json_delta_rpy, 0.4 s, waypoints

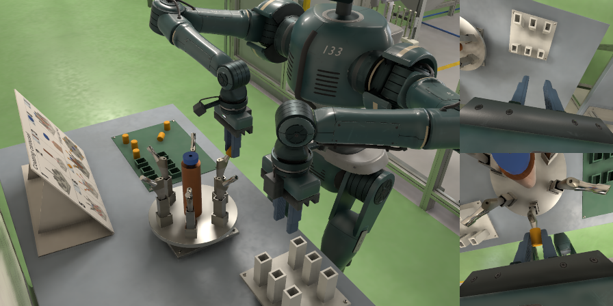R 337 -37 210, 0 0 -100, -11 -99 0, 20. L 469 299 293, 0 1 -100, 11 99 1, 31. Base. Camera 946 751 895, -50 -65 -57, -80 60 1

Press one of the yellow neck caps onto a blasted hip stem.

{"right": {"position": {"x": -4.1, "y": -0.6, "z": 5.3}, "rotation": {"roll": -0.4, "pitch": 0.2, "yaw": -0.3}, "grip": 0.00}, "left": {"position": {"x": 2.2, "y": -0.3, "z": 0.0}, "rotation": {"roll": 0.0, "pitch": 0.1, "yaw": 0.0}}, "base": {"forward": 0.2, "left": 0.0, "turn_left": 0.0}}
